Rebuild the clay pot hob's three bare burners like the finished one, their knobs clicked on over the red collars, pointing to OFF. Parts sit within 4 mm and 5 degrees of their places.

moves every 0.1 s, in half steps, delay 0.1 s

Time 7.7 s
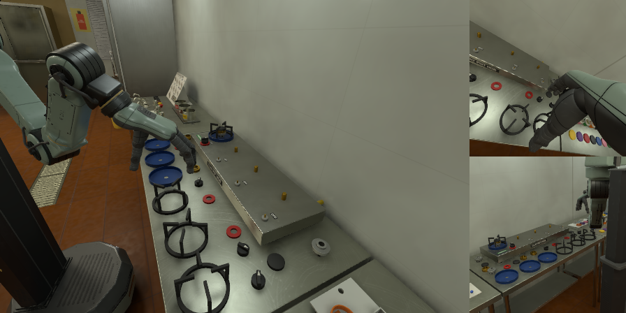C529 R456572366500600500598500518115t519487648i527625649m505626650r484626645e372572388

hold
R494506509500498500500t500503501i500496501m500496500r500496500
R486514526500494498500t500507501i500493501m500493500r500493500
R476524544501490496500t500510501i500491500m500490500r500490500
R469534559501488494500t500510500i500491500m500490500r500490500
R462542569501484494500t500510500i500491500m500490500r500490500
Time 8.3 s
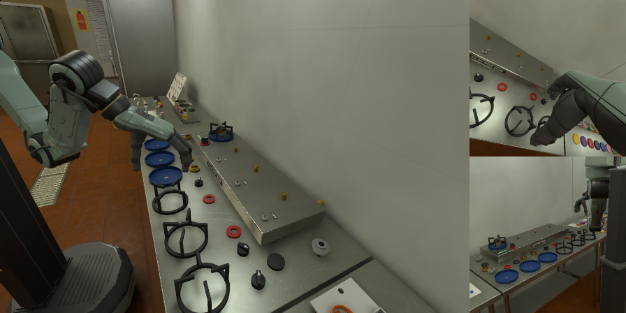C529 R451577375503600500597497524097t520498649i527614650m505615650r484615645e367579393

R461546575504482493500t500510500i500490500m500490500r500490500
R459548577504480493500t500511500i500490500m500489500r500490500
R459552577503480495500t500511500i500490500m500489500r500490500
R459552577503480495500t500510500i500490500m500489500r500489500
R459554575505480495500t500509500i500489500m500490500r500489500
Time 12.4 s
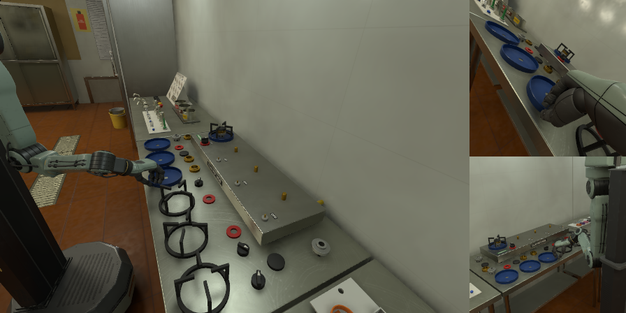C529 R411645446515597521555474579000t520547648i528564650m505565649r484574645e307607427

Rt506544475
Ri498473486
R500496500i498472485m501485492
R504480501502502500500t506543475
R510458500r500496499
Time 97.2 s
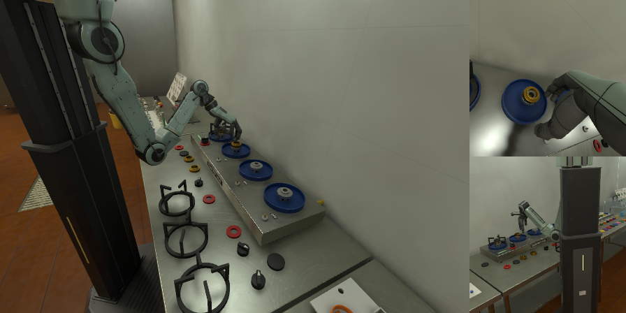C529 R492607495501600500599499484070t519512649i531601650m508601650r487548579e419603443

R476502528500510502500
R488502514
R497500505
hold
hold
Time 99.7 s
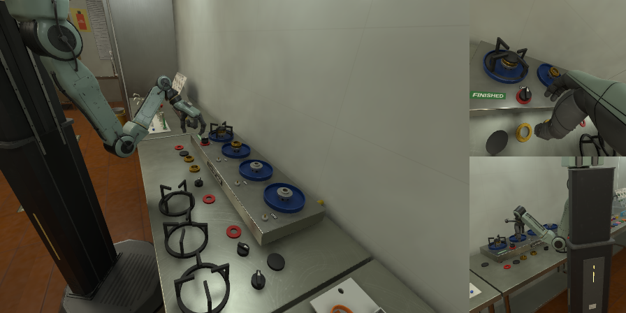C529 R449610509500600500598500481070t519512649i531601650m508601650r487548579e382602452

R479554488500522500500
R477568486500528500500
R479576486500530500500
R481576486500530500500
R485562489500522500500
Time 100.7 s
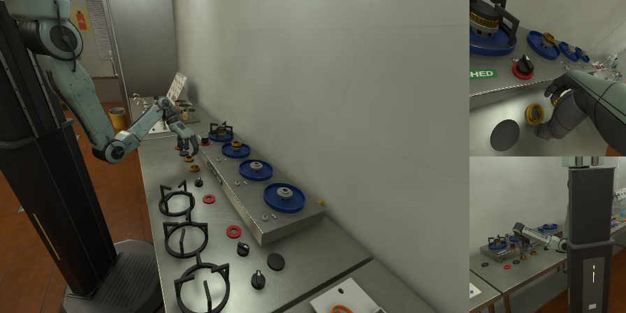C529 R442635505500600500588500452070t519512649i531601650m508601650r487548579e375605444

hold
hold
R502508502
R503518506
R505528508
R504534506502500500500
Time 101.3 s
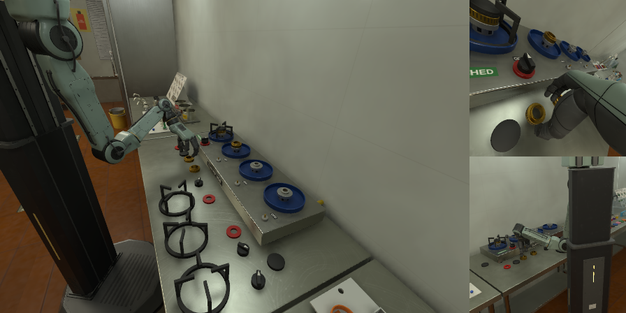C529 R443637505500600500588500452070t519512649i531601650m508601650r487548579e375605444

R502532504
R500526500t500502500i500499500m500498500
R500520500t500505500i500496500m500495500
R500514500m500495500
R500510500t500504500i500496500m500495500
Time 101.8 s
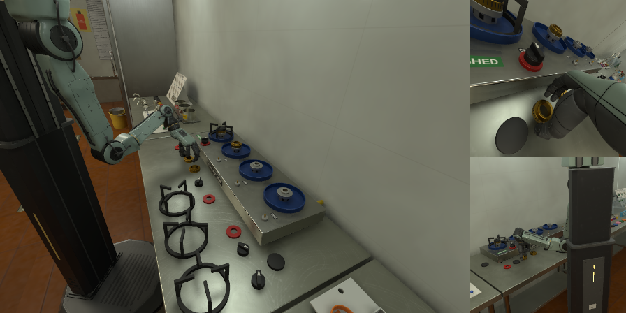C529 R443645506500600500588500452062t519515649i531597650m508596650r487548579e375605442

R500506500t500504500i500495500m500494500
Rt500504500i500495500m500494500
Rt500504500i500494500m500494500
Rt500504500i500494500m500494500
Rt500504500i500494500m500494500
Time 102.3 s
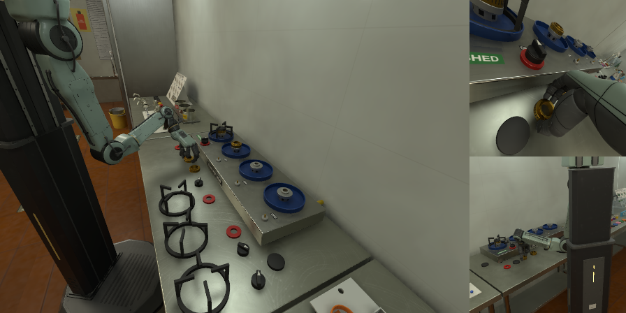C529 R443646506500600500588500452050t519520649i531590650m508589650r487548579e375605442

Rt500500499i500498500m500499500
Rt501512498i499495499m500495498r500500499
Rt502524495i499490497m500490496r500500496
Rt502532493i499485497m500486495
Ri499486497r500500496
Rt502531492i498484496m499484495r500500497
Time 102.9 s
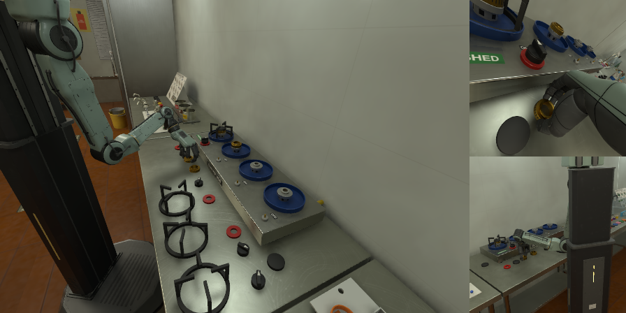C529 R443646506500600500588500452045t520523648i531587650m508587650r487548575e374605442

R500496500r500500497
R502480500r500501497
R504460498
R511438493i498485497r500501497
R523422486
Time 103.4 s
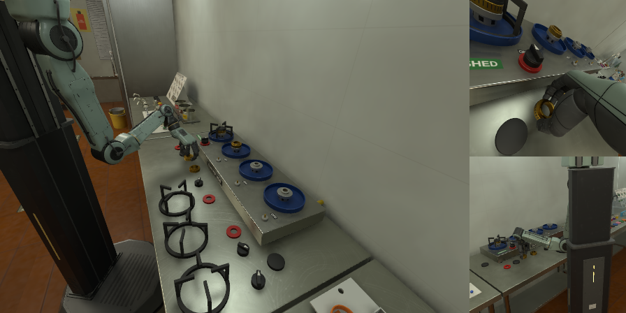C529 R444638505500600501588500452044t520523648i531586650m508587650r487549570e376605444

R536418479r500501497
R550426470
R567448460498498500500
R578468451498496500500r500501499
R584478449500496500500
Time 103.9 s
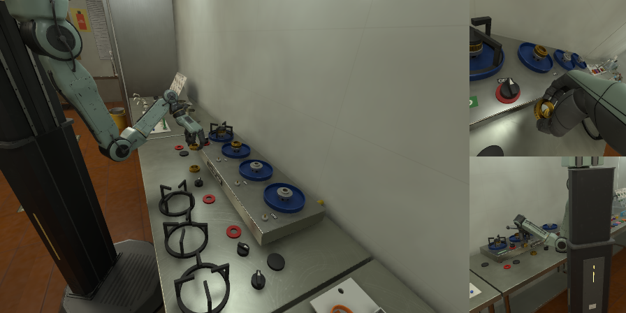C529 R457622498499600500588501453044t520523648i531587650m508587650r487550568e383603447

R586482449500496498500
R584482449500494498500
R584484449500492498500
R586484449500492498500
R586486449500492498500
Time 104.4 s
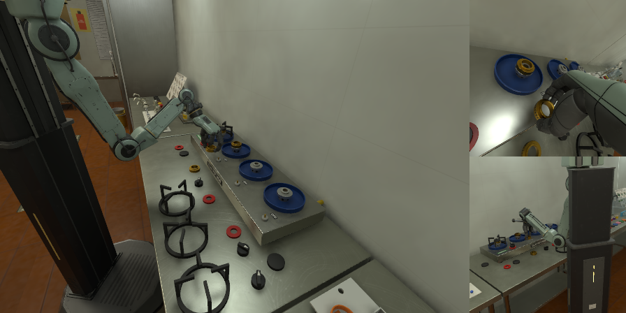C529 R483617482499600501591501459044t520523648i531587650m508587650r487551567e393601446

R586486449500492498500
R586486449500490498500
R586486451500488498500
R586488449500488498500
R584488449500488496500
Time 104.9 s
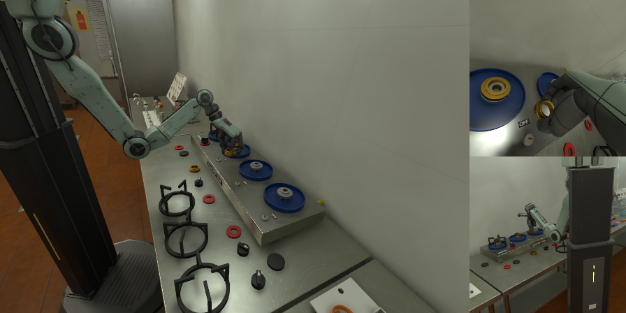C529 R505614469499600500595501467044t520523648i531587650m508587650r487551567e408596444

R584486451500488496500
R578488455500488498500
R569492460500488498500
R554500469502490498500
R537508481502494498500
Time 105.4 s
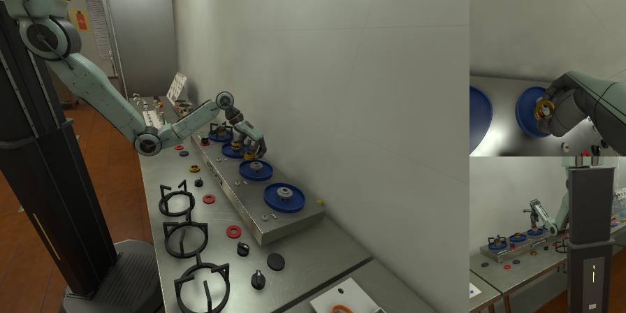C529 R526611456499600500598501478044t520523648i531587650m508587650r487551567e421590439

R519512490500496498500
R508510497
R502506500
R500502500
hold
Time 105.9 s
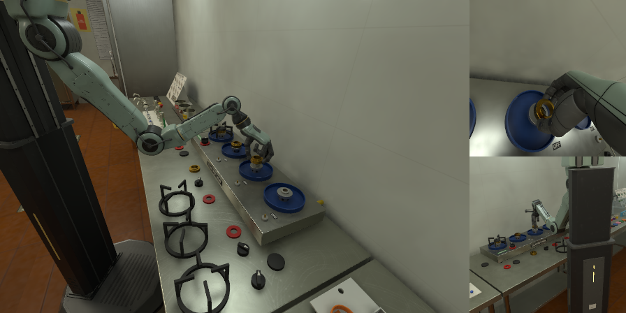C529 R530614453500600500598500481044t520523648i531587650m508587650r487551567e422589439

hold
R500504502
R500508504
R500514502
R500518500
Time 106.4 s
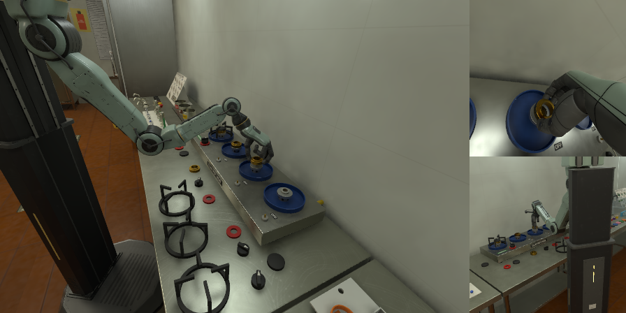C529 R530616454500600500598500481044t520523648i531587650m508587650r487551567e422590439

R500518500
R500514500
hold
R498502500
hold
hold
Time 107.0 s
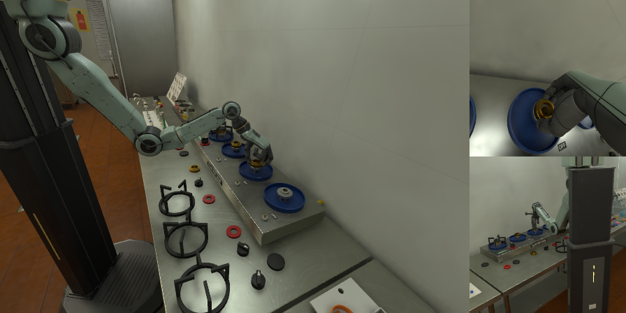C529 R530619454500600500598500481047t520521649i531587650m508588650r487551567e421590438

Rt501515498i499492499m500492498
Rt500501500i500499500m500499500
Rt500499500i500501500m500501500
R500502500
Rt500500499i500501500m500501500
Ri500501500m500501500
Rt500496500i500505500m500505500r500500501
Rt500495501i499506500m500506500r500498506
Rt500496501r500497508
Rt500500501r500498508
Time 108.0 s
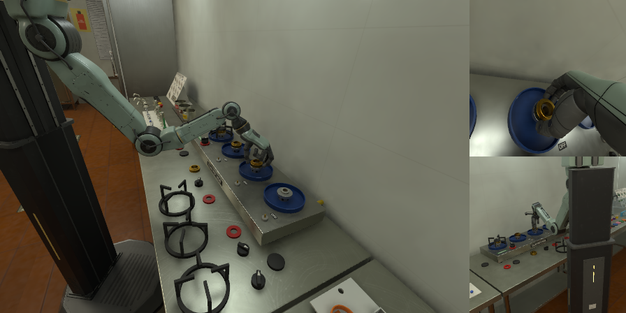C529 R530619454500600500598500481059t519516649i531594650m508595650r487549573e420590438

R498490500t500499500i500502500m500502500r500499506
R494472503t500496500i500505500m501505500r500500504
R479458508500504500500i500505500
R455456516500510500500r500500501
R432466524500514502500r500500501
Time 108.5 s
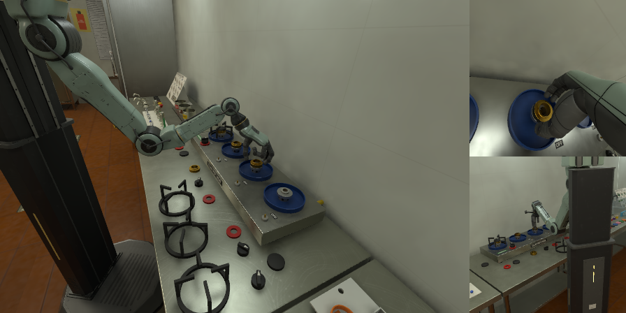C529 R527612455500600500598500478067t519513649i531599650m508599650r487548579e419591440

R414484529500518502500m500501500
R408500532500518500500
R406514532500518502500
R406520532500516502500
R406522532498516502500
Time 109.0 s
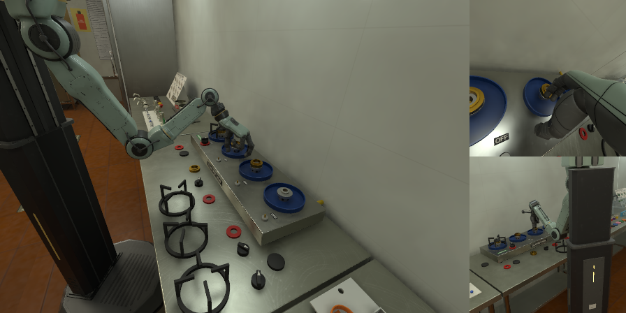C529 R501611464501600501592499462069t519512649i531600650m509600650r487548580e403599442

R406522532498516504500
R406522532500514502500
R406522532500514502500
R408522532500512502500
R410528532500510502500
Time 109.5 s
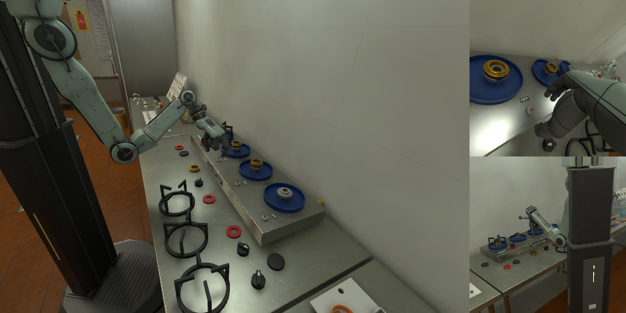C529 R475617473501600500586499449069t519512649i531600650m509600650r487548580e386604441

R412538530500510502500
R420548527500508504500
R434554522500506504500
R453552516500504502500
R471546511500502502500
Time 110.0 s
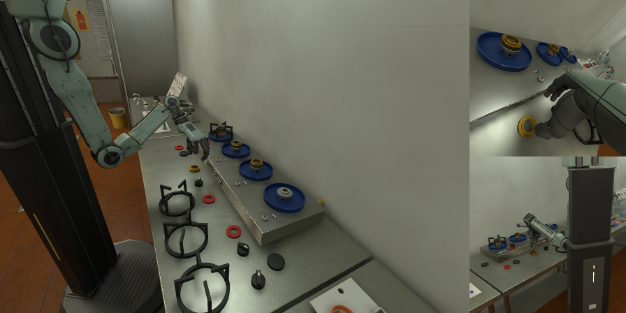C529 R456629479501600500582499443069t519512649i531600650m509600650r487548580e374606435

R484532505
R494520503
R498510500
R498504500
hold
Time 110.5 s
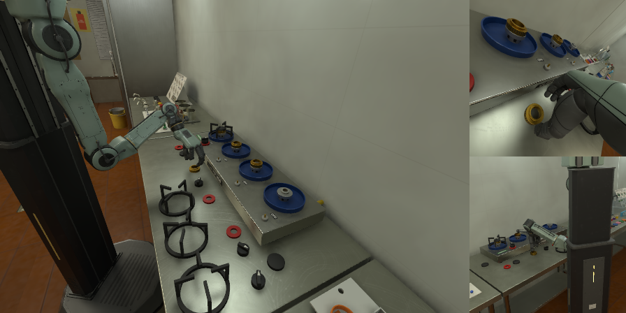C529 R453635480500600500582500443069t519512649i531600650m509600650r487548580e372606433

hold
R502508504
R504518506
R504528506
R504534506
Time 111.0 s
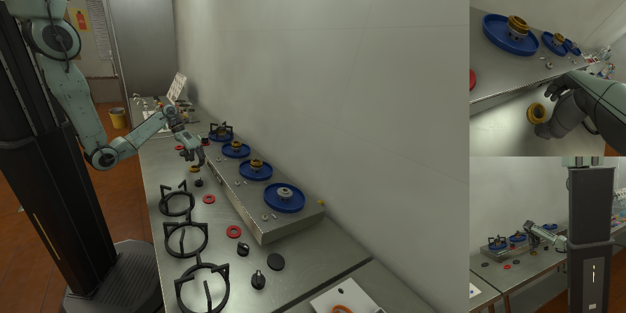C529 R454638481500600500582500443069t519512649i531600650m509600650r487548580e372606433

R502534504
R500528502t500501500i500499500m500498500
R500520500t500504500i500496500m500495500
R500514500m500495500
R500510500t500504500i500495500m500495500
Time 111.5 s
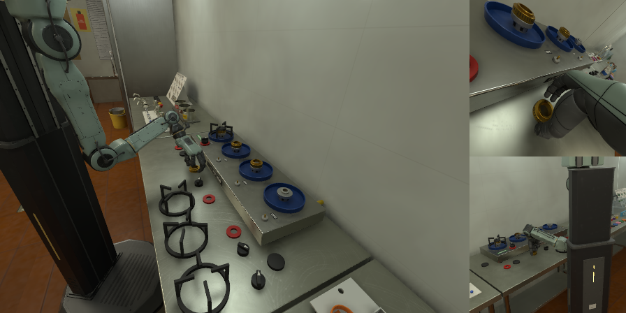C529 R455645482500600500582500443062t519515649i531597650m509596650r487548580e371606433

R500506500500502498500t500504500i500495500m500494500
Rt500504500i500495500m500494500
R500502500500500500500t500504500i500494500m500494500
Rt500504500i500494500m500494500
Rt500505500i500494500m500499500
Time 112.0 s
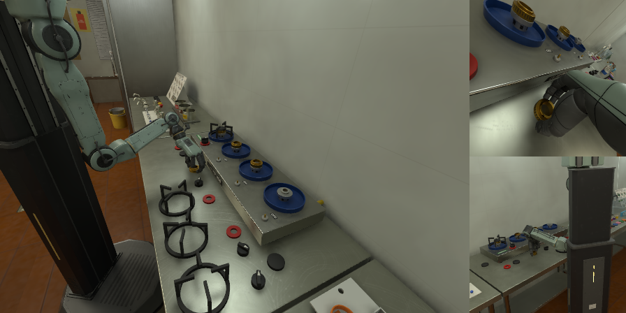C529 R455646482500600500582500443050t519519649i531589650m508588650r487548580e371606432

Rt500501500i500499500m500499500
Rt501512498i499495499m499494498r500500498
Rt502524495i499489497m499489496r500500496
Rt503532492i499484496m499485495
Rr500500496
Rt502531492i498484496m500484495r500500497
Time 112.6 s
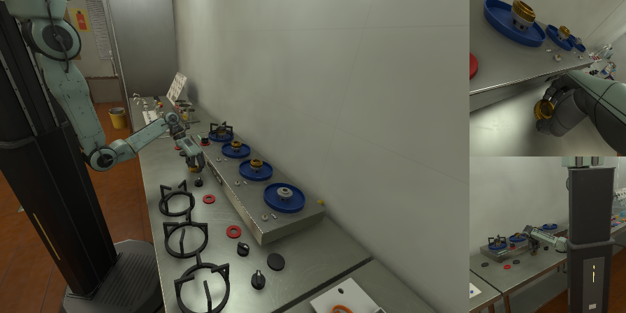C529 R455646482500600500582500443044t520522649i531586650m508586649r487548575e371606432

R502496500r500500497
R502480498r500501497
R504456496
R513434491r500501497
R525418482500502500500
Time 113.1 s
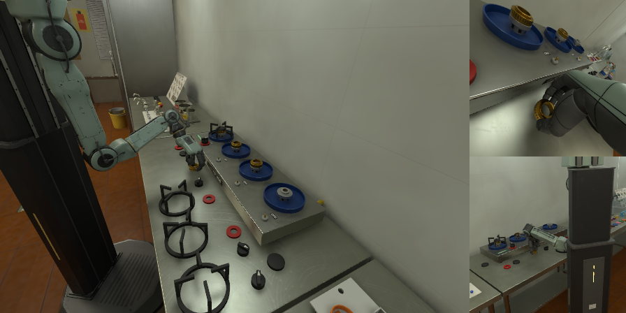C529 R456638480500600500582500443044t520523649i531586650m508586650r487549571e373606434

R541418468r500501497
R559430457500502500500
R571452444500504500500
R581468437r500501499
R585478435
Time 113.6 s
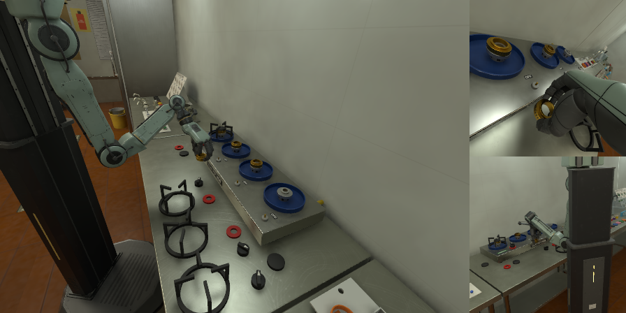C529 R473621468500600501581501441044t520523649i531586650m508586650r487551567e383605439

R585482435
R585486435
R585488435498498498500
R587488434498496498500
R587488434500496498500
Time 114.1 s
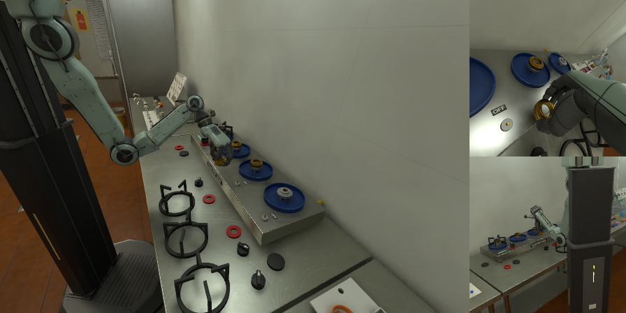C529 R496617449499600500581501442044t520523649i531586650m508586650r487551567e398601438

R585488435500494498500
R585488435500492498500
R587486436500492498500
R587486436500492498500
R585488437500492496500
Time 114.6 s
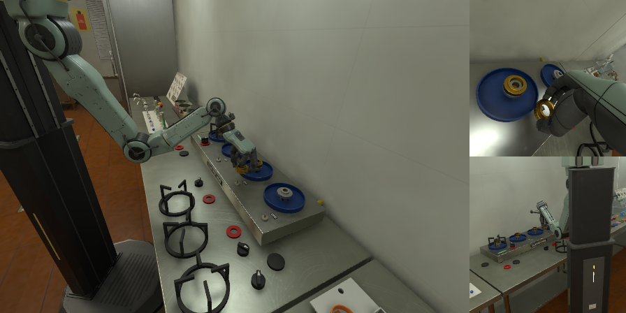C529 R520614431499600501585501448044t520523649i531586650m508586650r487551567e416594433

R585488435500490496500
R585488435500490498500
R585488437500490498500
R579490441500488498500
R570492450500490496500
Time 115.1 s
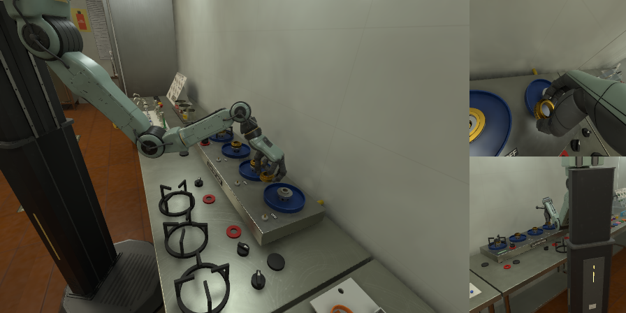C529 R541611415499600501590501456044t520523649i531586650m508586650r487551567e433582425

R553500461500492496500
R536508475500494498500
R521512488
R510510495
R504506500
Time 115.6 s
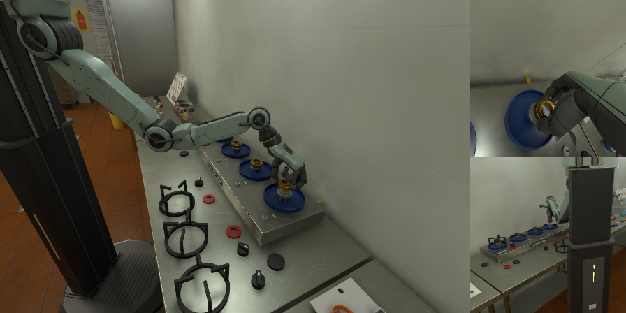C529 R552613406499600501592501461044t520523649i531586650m508586650r487551567e440575421

hold
hold
hold
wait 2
R500502502
R500508504
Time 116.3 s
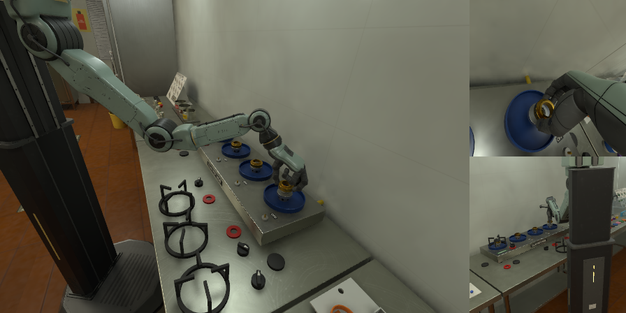C529 R553614406500600500592500460044t520523649i531586650m508586650r487551567e440576421

R500516504
R500518502
R500516500
R498514498
R498508498
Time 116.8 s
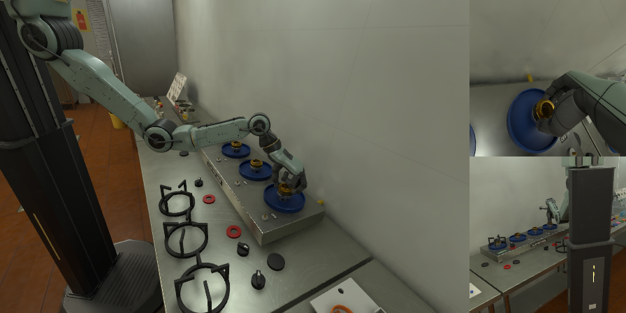C529 R553618407500600500592500461044t520523649i531586650m508586650r487551567e439576421

R500502500
hold
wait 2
R498502500t500516497i498492498m500492498
R498504500t500501500i500499500m500499500
Rt500499500i500501500m500501500
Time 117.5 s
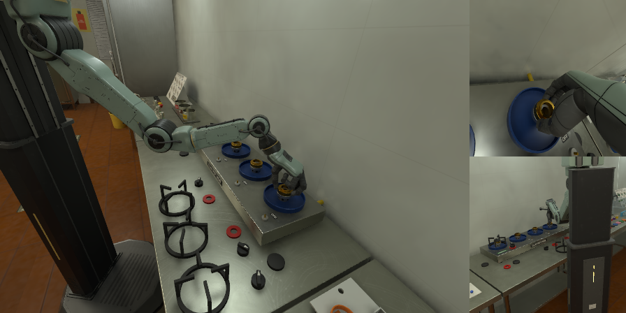C529 R553619407500600500592500461045t519522649i531586650m508586650r487551567e439577421

R500504500
Ri500501500m500501500
Rt500499500i500501500m500501500
Rt500496500i500505500m500505500r500500501
Rt500495500i500506500m500506500r500498506
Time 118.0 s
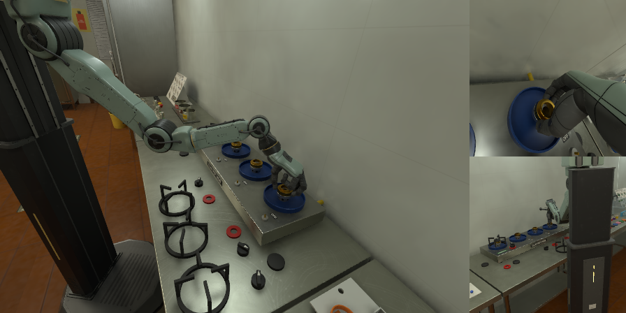C529 R553619407500600500592500460050t520519649i531588650m508589650r487551567e439577421

Rt500498500r500497508
Rt500501500i499502500r500497508
R500492500r500499506
R500478498r500500504
R497468488
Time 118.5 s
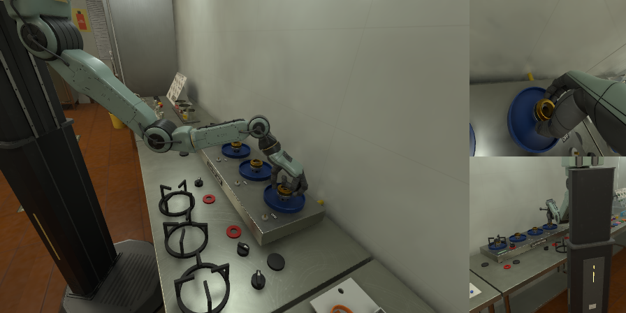C529 R553618407500600500592500460058t520517649i531594650m508594650r487548578e439576421

R492468475
R491478469r500500501
R493494470
R494502478
hold
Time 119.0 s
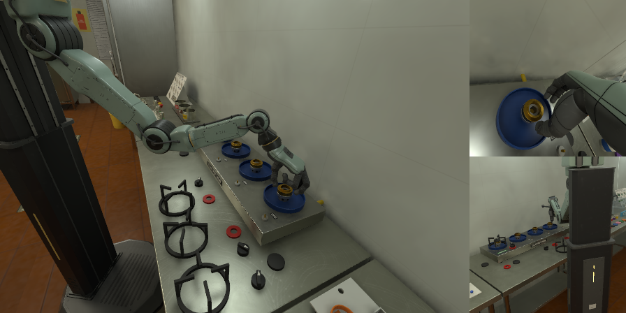C529 R551613399500600501592500461057t520517649i530594650m508594650r487548580e438576418

hold
hold
hold
hold
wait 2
R500500500t500499500i500502500m500499500
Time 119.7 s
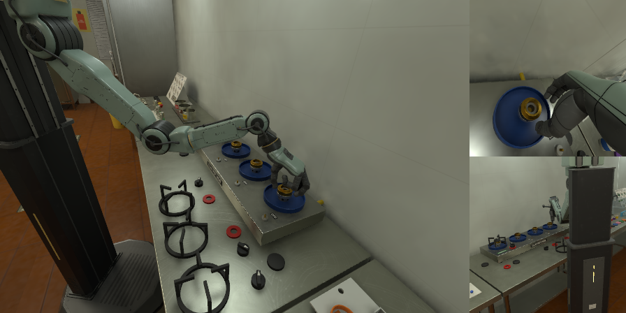C529 R551613399500600500592500460057t520517649i530594650m508594650r487548580e438576418

Rt500493501i498510502m499489496
Rt500482501i494520501m498469477
Rt500475499i493522499m499463454
Rt500478498i493519497m501475450
Ri495511498
hold
